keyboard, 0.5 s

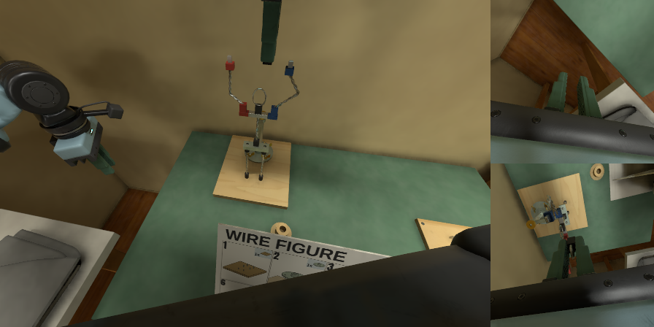R 37 116 317, 0 100 -1, -19 -1 -98, 11. L -348 368 280, 0 100 -1, 34 -1 -94, 17. Base. Head -10 52. Camera 529, 0 79 62, 100 0 0

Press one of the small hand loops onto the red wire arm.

R> a51 r2 w34 x11
